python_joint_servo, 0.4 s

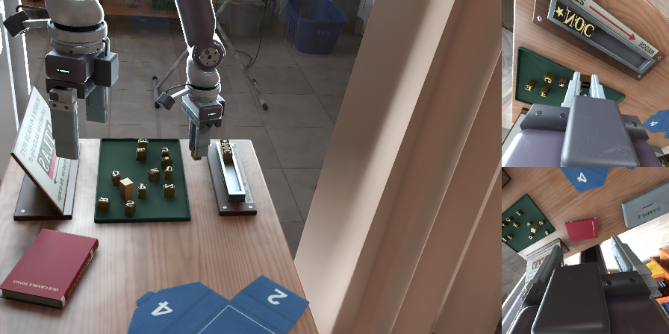R joints -30 15 20 113 0 32 30, 349 -23 1088, 0 0 -100, 0 -100 0, 94. L joints 23 61 20 81 -1 18 13, 446 357 857, 0 1 -100, 58 -82 -1, 20. Torso joints 837. Base. Camera 619 -662 1485, -5 84 -54, 99 13 12
right.servo_j([-0.521, 0.259, 0.351, 1.979, -0.001, 0.553, 0.522])
right.gripper.move(0.094)
left.servo_j([0.408, 1.069, 0.342, 1.414, -0.021, 0.314, 0.230])
left.gripper.move(0.020)
torso.move(0.837)
base.move(0.000, 0.000, 0.000)

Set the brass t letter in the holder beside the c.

left.servo_j([0.406, 1.159, 0.277, 1.267, -0.022, 0.437, 0.861])
left.gripper.move(0.000)
